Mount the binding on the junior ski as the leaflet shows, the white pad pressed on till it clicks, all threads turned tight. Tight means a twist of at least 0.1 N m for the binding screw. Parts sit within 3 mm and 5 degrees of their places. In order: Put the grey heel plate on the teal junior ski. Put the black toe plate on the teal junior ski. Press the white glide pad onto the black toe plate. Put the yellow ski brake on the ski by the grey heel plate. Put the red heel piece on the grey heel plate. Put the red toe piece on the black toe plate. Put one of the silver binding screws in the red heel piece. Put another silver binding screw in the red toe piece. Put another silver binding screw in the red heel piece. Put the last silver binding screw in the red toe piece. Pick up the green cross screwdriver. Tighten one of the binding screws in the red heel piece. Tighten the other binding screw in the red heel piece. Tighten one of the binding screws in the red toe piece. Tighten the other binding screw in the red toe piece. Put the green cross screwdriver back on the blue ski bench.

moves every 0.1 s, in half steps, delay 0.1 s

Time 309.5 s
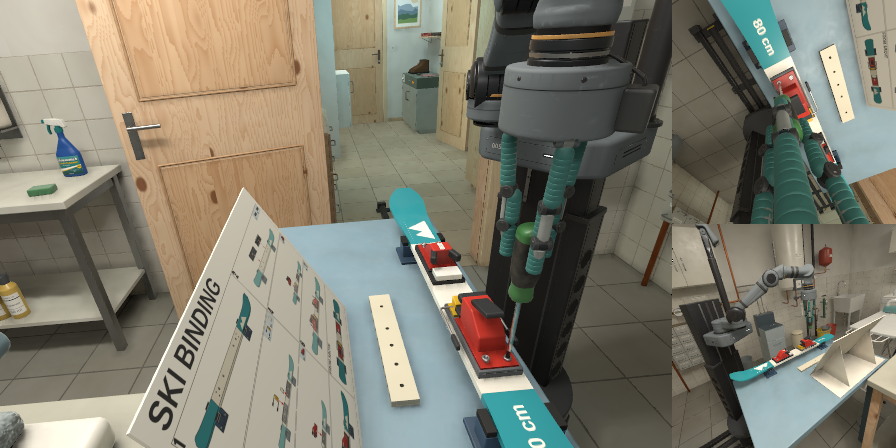C526 R552557344500600501401500486031e566486401

R497504497499616502500
R498504499499616502500
R498504499499616502500
R497504497499616502500e495512503
R497504497499616502500
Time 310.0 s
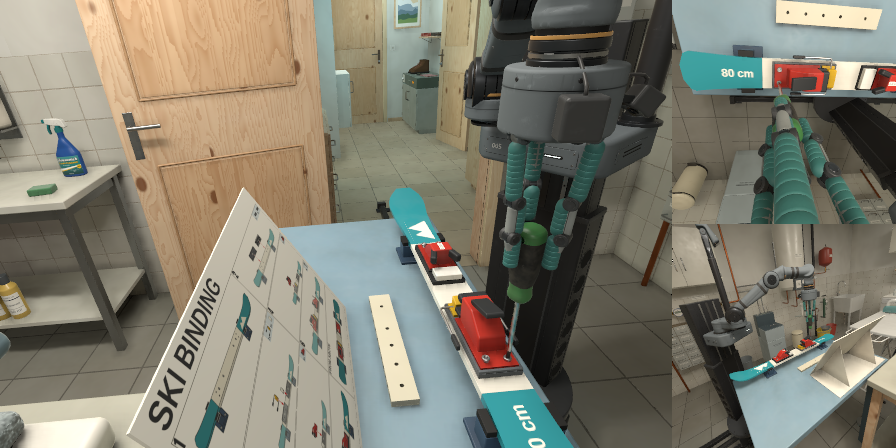C526 R552557344500600501440499580031e565488401

R497504500499616502500
R497504500499616502500
R497504500499618502500
R498504499500618500500e494518501
R498504499502616501500
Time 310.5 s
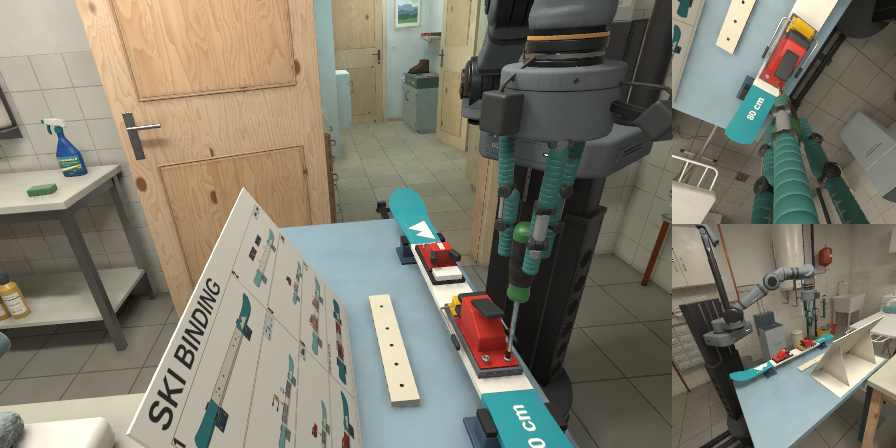C526 R552557345500600501542499591031e564490401

R498504499499616502500
R500504500499616502500
R500504500499616502500e496524499
R498504499502616501500
R498504499500616500500
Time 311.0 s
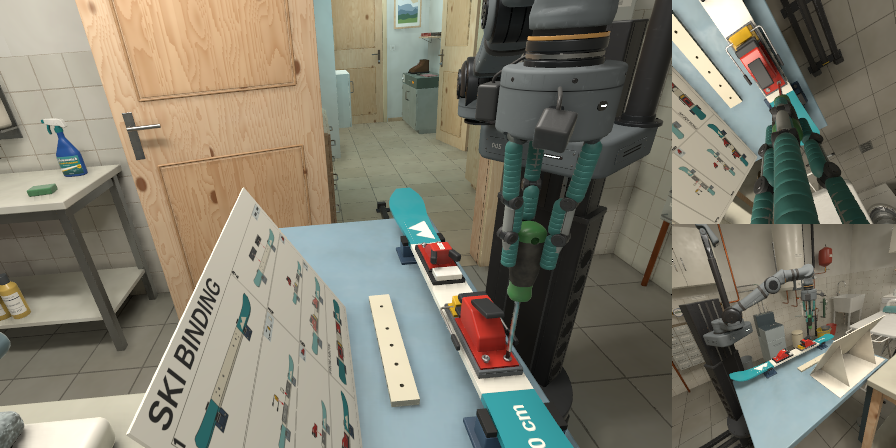C526 R552557345500600501600500507031e564495401

R500504500499608502500
R500504500499570502500
hold
hold
R500504497500502500500
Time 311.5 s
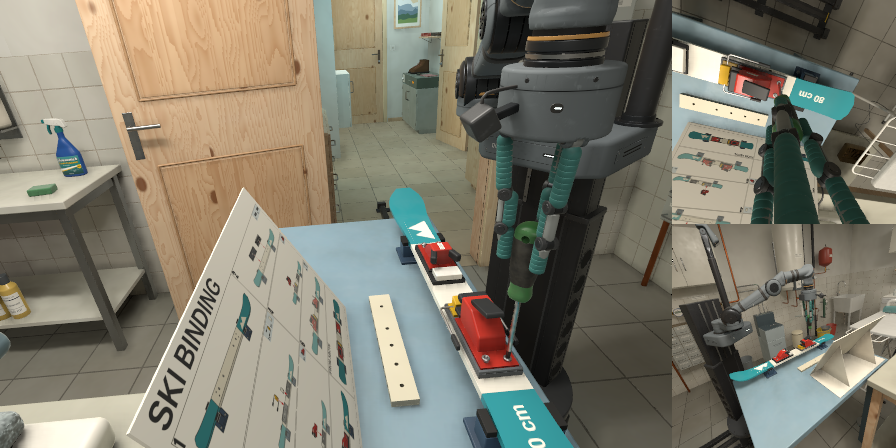C526 R552557345500600500590500457031e563497401

hold
hold
R498500499
R498496499500494500500
R498494499500458500500
R500496500498418499500
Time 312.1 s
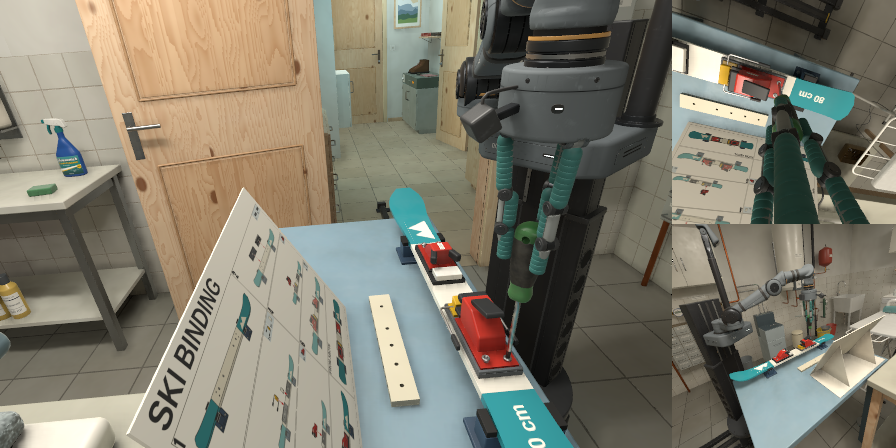C526 R552557345500600501592500462031e563496400

R500498500498398499500
R498498499498396499500
R498500499500396500500
R500500500498396499500e500492503
R500500500498396499500
